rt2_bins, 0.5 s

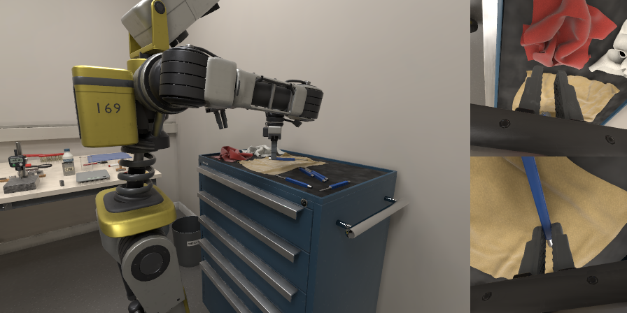R 493 2 440, 0 0 -100, -70 -72 0, 10. L 410 248 547, 19 -16 -97, 98 8 18, 16. Base. Camera -117 -626 614, 55 81 -20, 83 -56 0

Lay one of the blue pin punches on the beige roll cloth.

0 130 158 127 128 127 58 255 128 128 128 128 128 128 218 128 128 128
